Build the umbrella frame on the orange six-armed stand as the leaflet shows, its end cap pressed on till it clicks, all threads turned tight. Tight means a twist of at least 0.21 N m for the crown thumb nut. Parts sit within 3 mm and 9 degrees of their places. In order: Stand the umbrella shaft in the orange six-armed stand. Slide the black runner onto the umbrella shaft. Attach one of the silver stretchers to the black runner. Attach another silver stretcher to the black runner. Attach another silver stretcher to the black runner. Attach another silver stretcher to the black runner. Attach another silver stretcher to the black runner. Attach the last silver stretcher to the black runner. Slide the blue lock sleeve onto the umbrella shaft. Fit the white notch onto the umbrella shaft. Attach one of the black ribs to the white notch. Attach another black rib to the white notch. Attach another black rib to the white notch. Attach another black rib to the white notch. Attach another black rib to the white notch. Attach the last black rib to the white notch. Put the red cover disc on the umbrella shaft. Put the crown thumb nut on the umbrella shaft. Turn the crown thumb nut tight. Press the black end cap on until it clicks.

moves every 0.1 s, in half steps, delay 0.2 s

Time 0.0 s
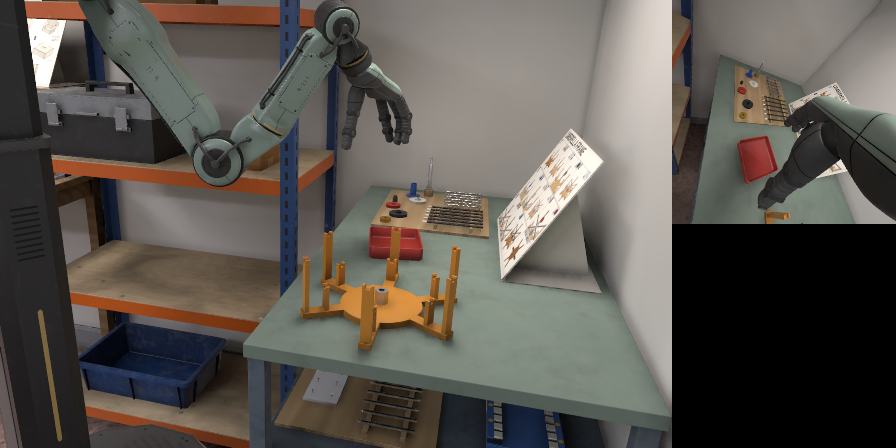C519 R519550544500600500575500567115t519487648i527625649m505626650r484626645e444559523

hold
Rm500498500
Ri497500500m500477498r500488501
Ri495500500m501448482r500451492
Ri493500499m502436455r502430465
Rm502454450r503441438
Rm502481465r503473446
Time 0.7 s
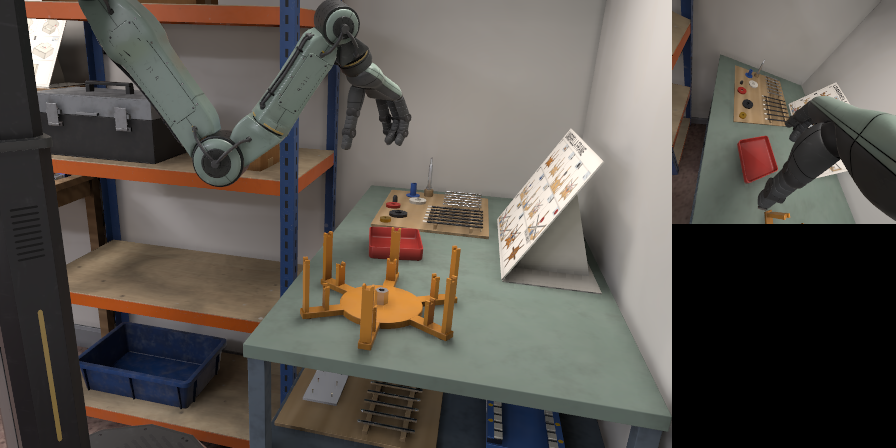C519 R519550544500600500575500566091t519487648i522623649m506572629r483575635e444559523

Rr501495471
Rm500499493r500500491
Rm500500494
Rm500500496r500500499 B502500496
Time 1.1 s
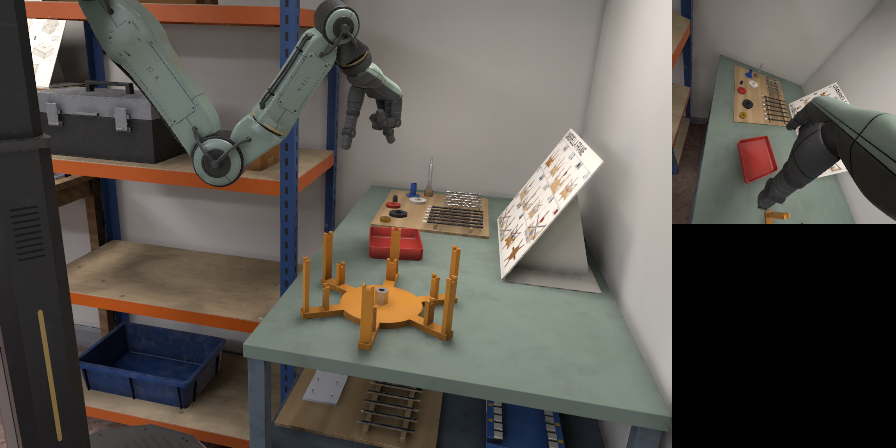C519 R519550544501600500575500566081t520487647i520621650m508553595r486548581e444559523

B508500485
B515500470
R504502500 B521499458
B525499450
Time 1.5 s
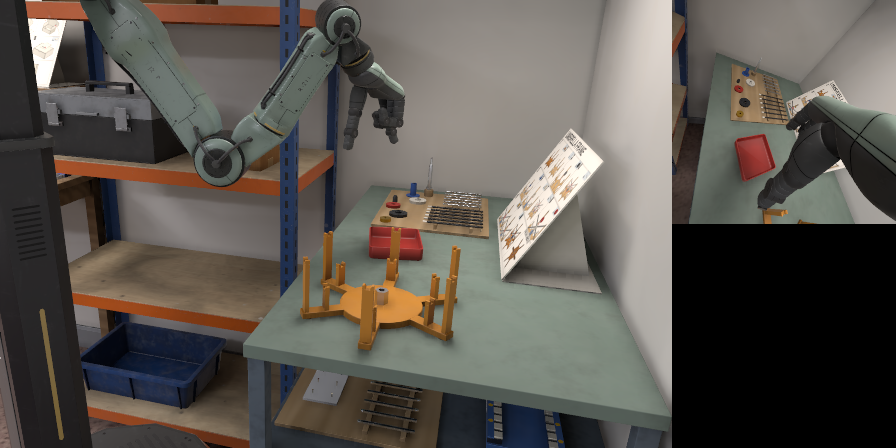C519 R522550539501600500578499563081t520487647i520621650m508553590r487548580e447559522

B527499448
R500500498 B526499450
B522499456
B517499466
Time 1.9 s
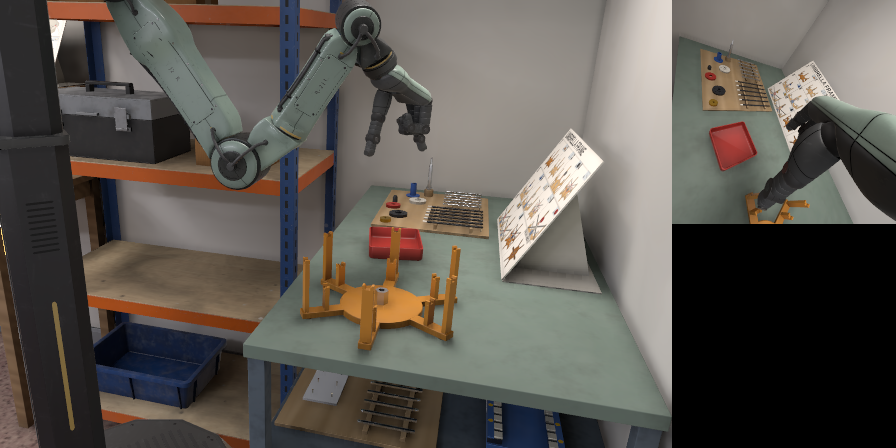C519 R533550525500600500585500552081t520487647i520621650m508553590r487548580e454559518

B510500480
R498498502 B505500496
R496498504 B507500511
B512500522
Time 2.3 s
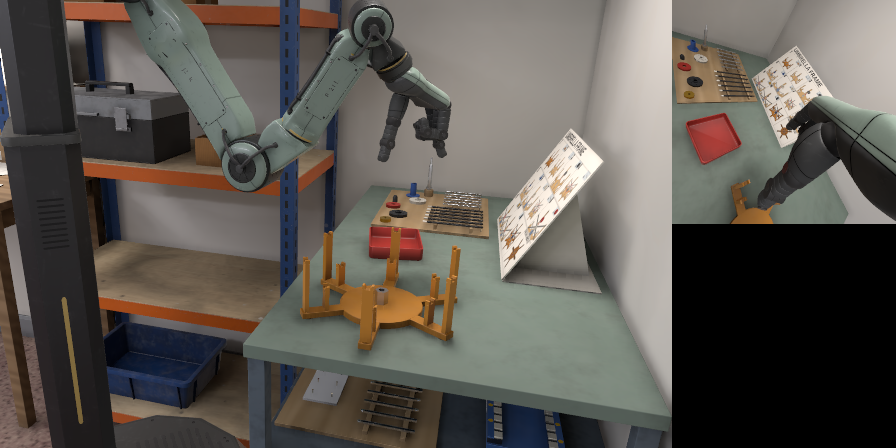C519 R539551515500600500590500544081t520487647i520621650m508553590r487548580e460559514

B513500522
B507500513
hold
hold
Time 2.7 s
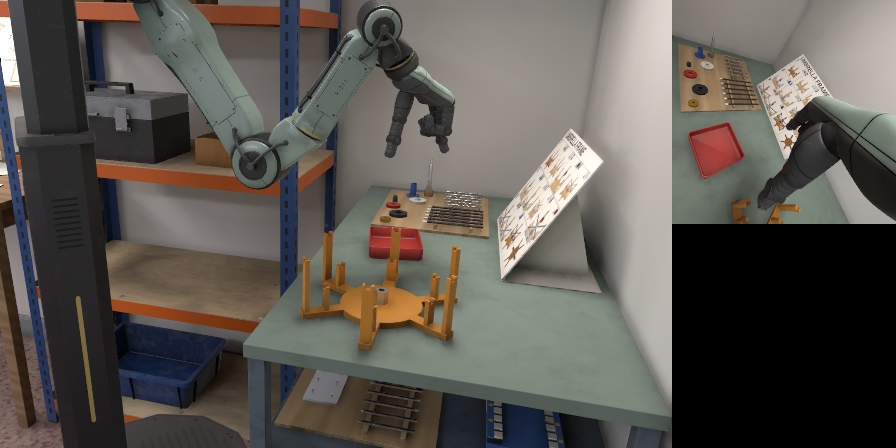C519 R544551526500600499587500549081t520487647i520621650m508553590r486548580e465559521

hold
hold
hold
hold
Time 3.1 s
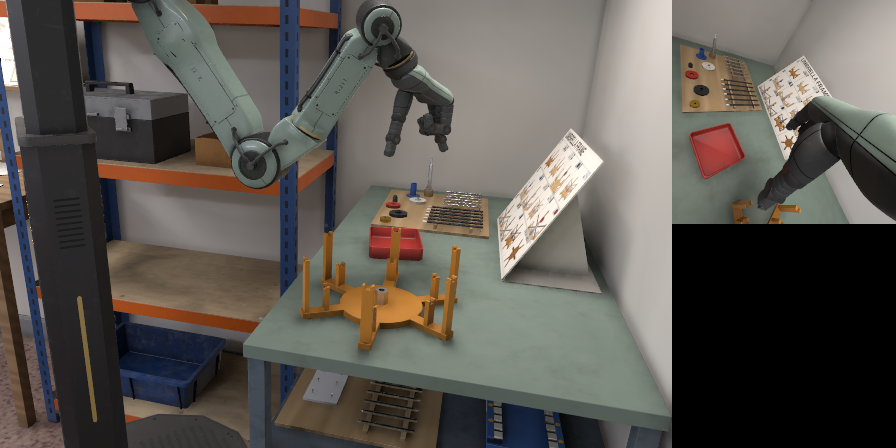C519 R542550525501600500587499549081t520487647i520621650m508553590r487548580e465559521

hold
hold
hold
hold
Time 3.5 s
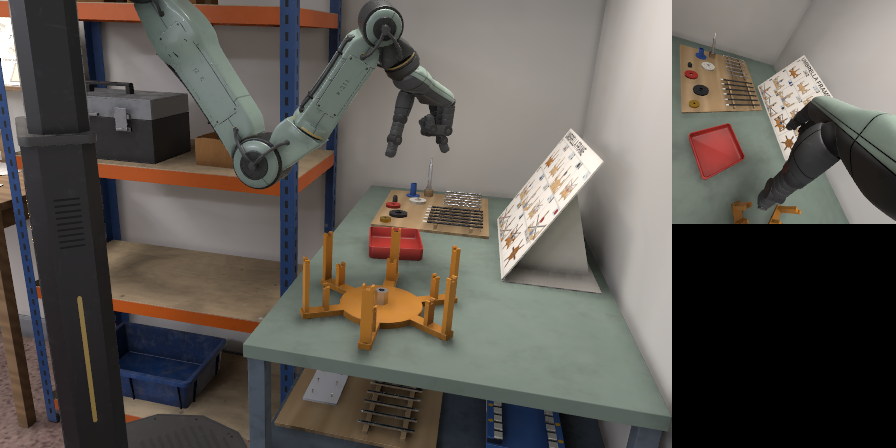C519 R542550525500600500587500549081t520487647i520621650m508553590r487548580e465559521

hold
hold
hold
hold
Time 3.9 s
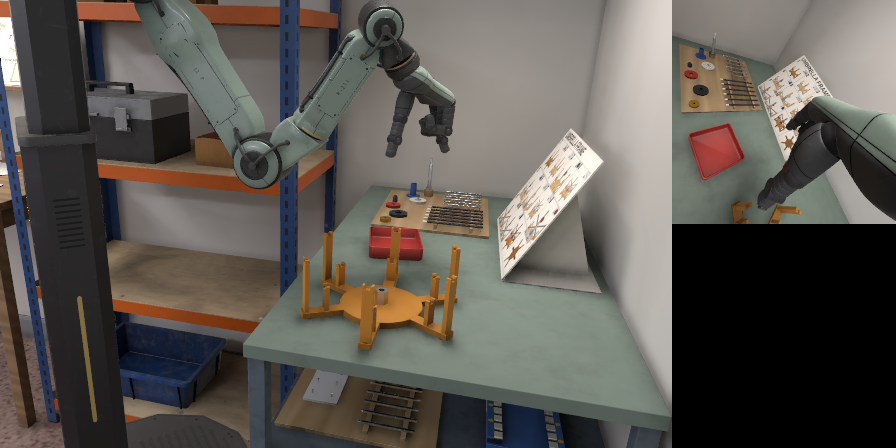C519 R543550525500600500587500549081t520487647i520621650m508553590r486548580e465559521

R507504522502502498500t500502500i500499500
R515510548506504496500t500505501i500496500
R520518573510506492500t500508501i500493500
R527526589512508490500t500509501i500494499
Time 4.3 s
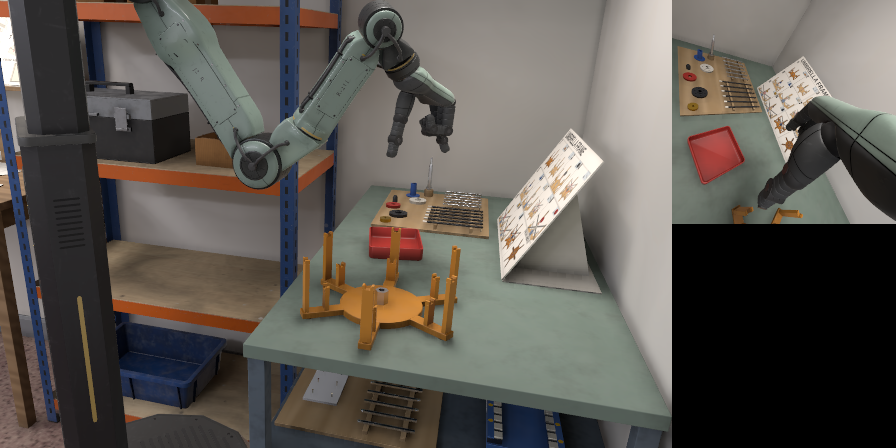C519 R544551530502600502588497548076t520489648i520615651m508553590r487548580e464560523

R531532601516508490500t500510500
R535536607518508493500t500510500i500495499
R537536607522508495500t500511500i500493500
R539532609526506499500t500511500i500491500
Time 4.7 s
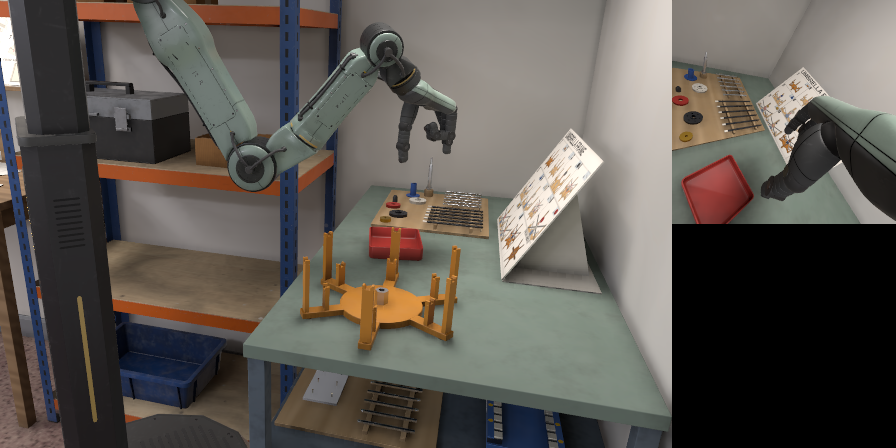C519 R552558552508599513590488541060t520502649i520608650m508553590r486548580e459563532

R537524609528504509500t500511500i500490500
R535514609529502519500t500510500i500489500
R531504613525502525500t500510500i500489500
R524498619519502525500t500509500i500489500
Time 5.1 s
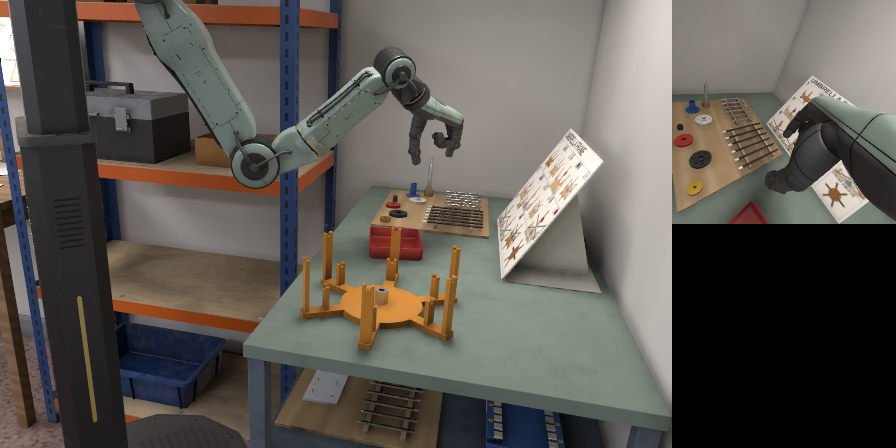C519 R559563574504596529592486536042t520514649i520598650m508553590r486548580e459563537

R520498621511502518500t500509500i500489500
R516500623508502514500t500510500i500494500
R516504623508504510500t500510500i500494500
R518508621508504506500t500502499i500494499
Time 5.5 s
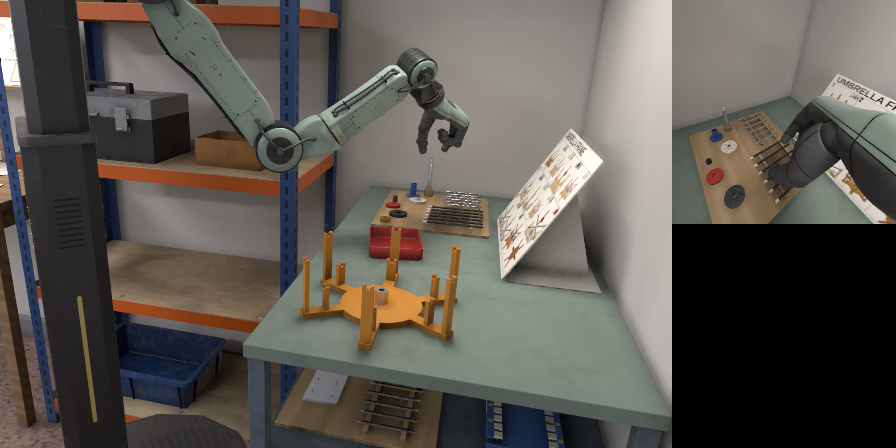C519 R564563601488591541594498534024t520525649i520584650m508553590r486548580e469556546

R518514619506504504500t501512497i502481496m500500497r500501497
R518516621504506502500t500501500i500498500m500499500r500501500
R518520621504506500500t500504499i500497499m500499500
R518522617504506498500t499497502i499508502m500500502r500499502
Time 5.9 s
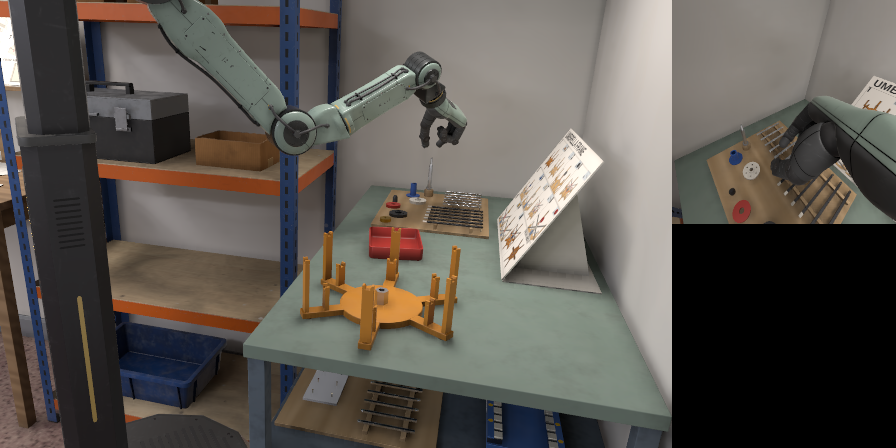C519 R568566627483588545595502532007t520536647i522571648m508553588r486549578e475549558

R517524605
R513526592502504498500
R512528574502504496500
R510528554502504496500
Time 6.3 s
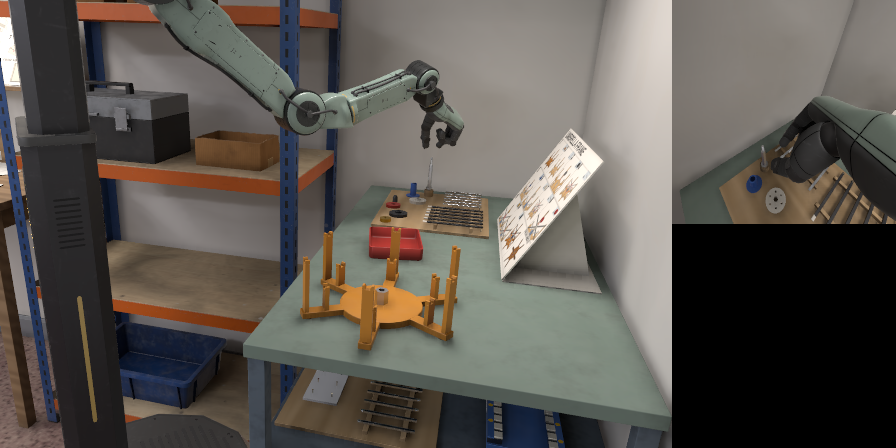C519 R572571652484587547596502529012t519534649i521577650m508552590r486548580e479540571

R507528534
R504526516
R502514504500502498500
R500504500
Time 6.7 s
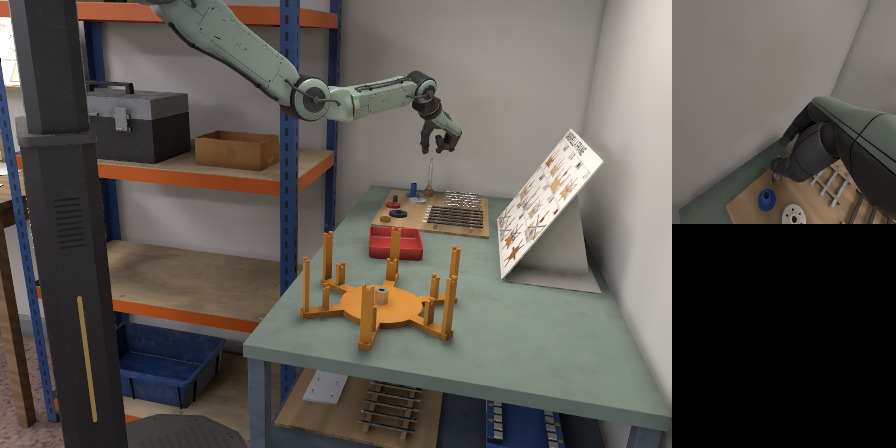C519 R574577663485587548596501528013t519534649i521578650m508552590r486548580e481533578

hold
hold
hold
hold
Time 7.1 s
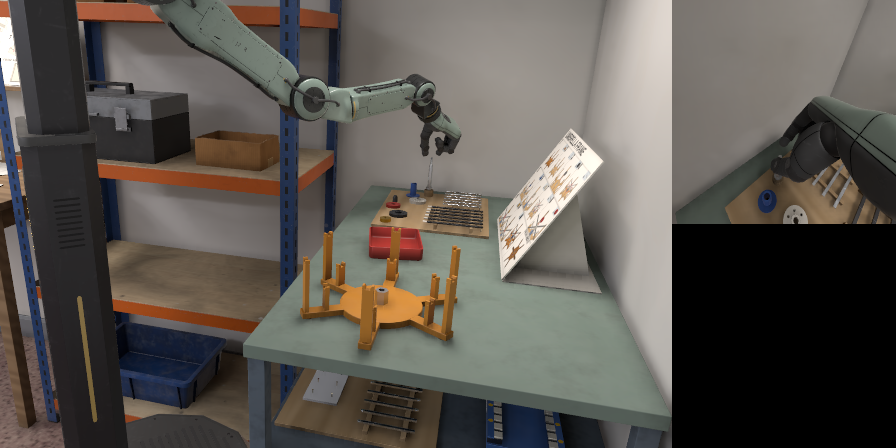C519 R574578663486587548596500527013t519534649i521578650m508552590r486548580e481534579

hold
R502478494502498500500
R504456484504494502500
R509446468508486504500
R513448456510480504500
R513456456508478506500
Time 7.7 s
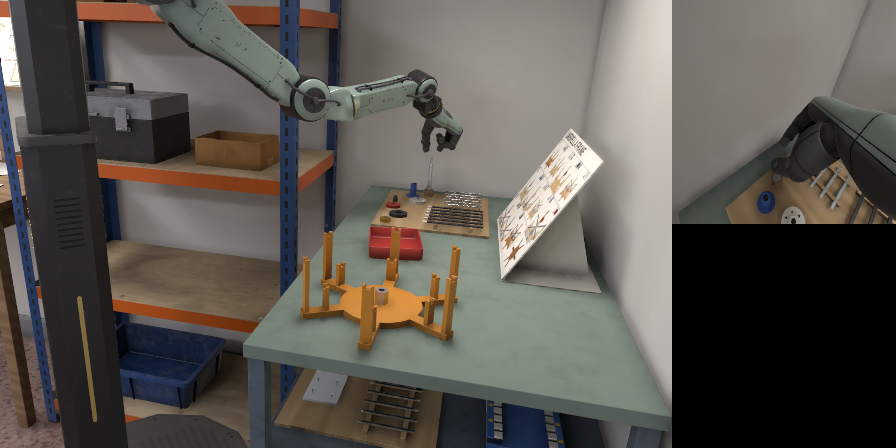C519 R575572661484586549595500530013t519534649i521578650m508552590r486548580e483533576

R511464470506478506500
R504470498500484502500
R495472524494488500500
R489474542490492496500
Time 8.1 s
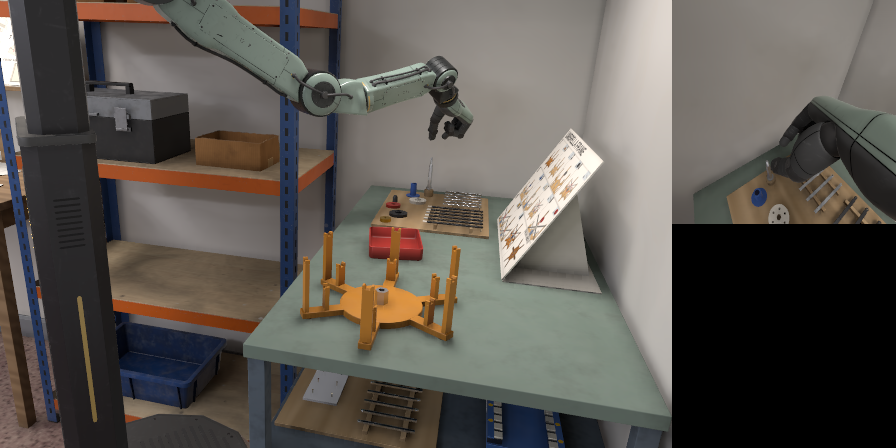C519 R577563653473582550589501545013t519534649i521578650m508552590r486548580e490527572

R486478550490496492500
R491488538494496494500
R495494520500494496500
R500498506502494498500
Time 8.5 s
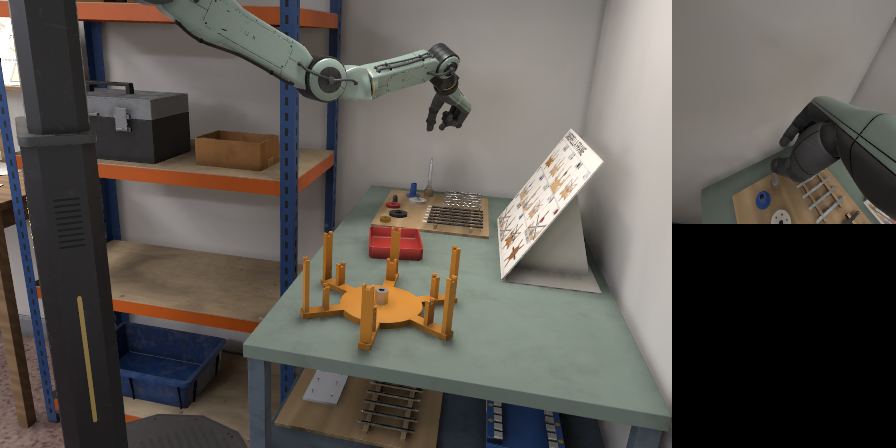C519 R575558662474586543587501550013t519534649i521578650m508552590r486548580e490521579

hold
hold
R498500500
hold
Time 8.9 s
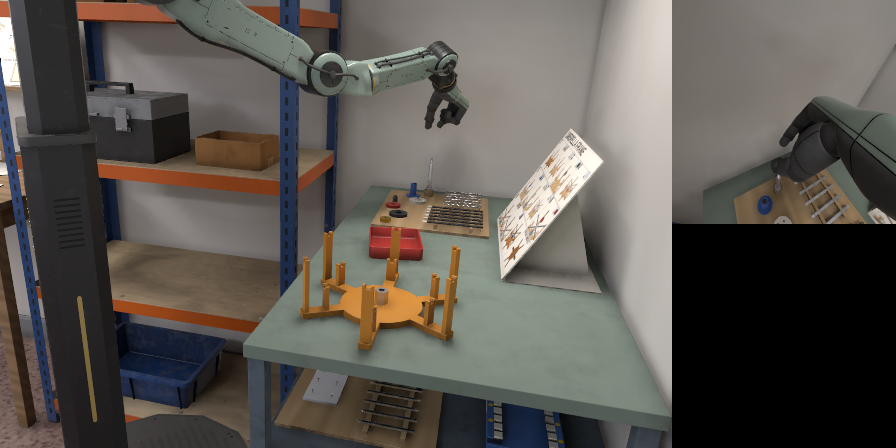C519 R575558664473586543585500553013t519534649i521578650m508552590r486548580e491519579

hold
R500510498e498512500
R500524500e498526500
R500540500e500538500
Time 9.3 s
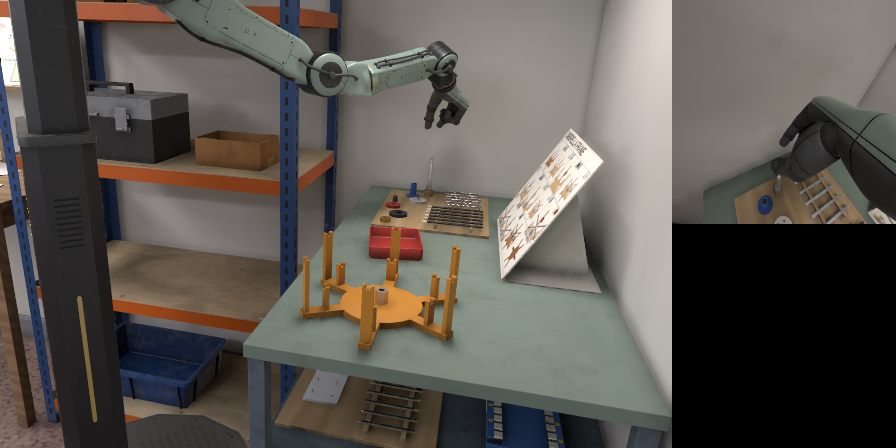C519 R574558664474586543585500552013t519534649i521578650m508552590r486548580e491521579

R500548500e498544500
R500550500e498544500
R500544500e500542500
R500540500e500540500
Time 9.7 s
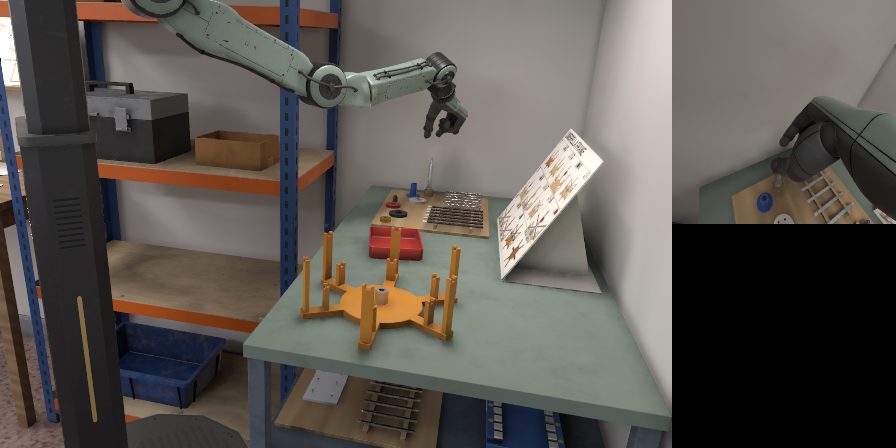C519 R574568663473586543585500552013t519534649i521578650m508552590r486548580e491530579

R500538500e500540500
R500528500e500540502
R500512500
hold
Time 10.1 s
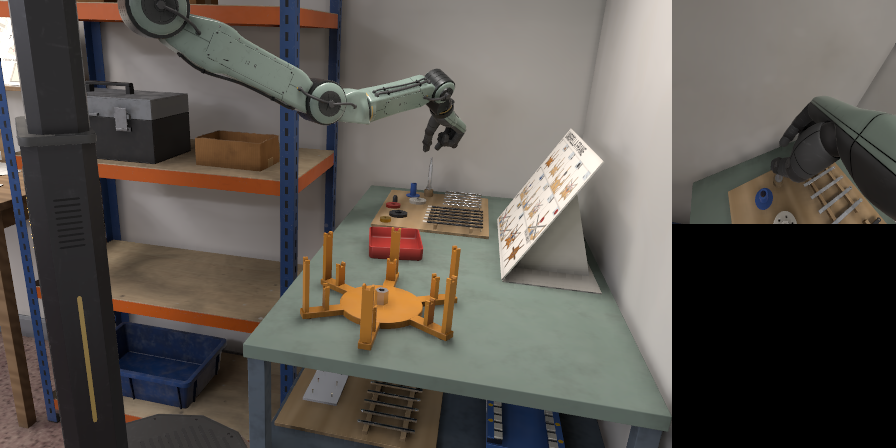C519 R574577664473586543585500552013t519534649i521578650m508552590r486548580e491539579

hold
hold
hold
hold
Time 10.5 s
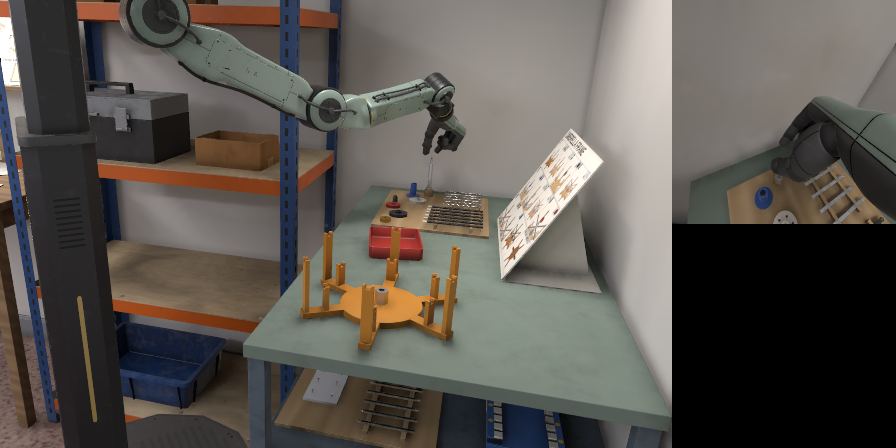C519 R574577664474586543585500552013t519534649i521578650m508552590r486548580e491539579

hold
hold
R500504500498508500500
R500510500498516500500
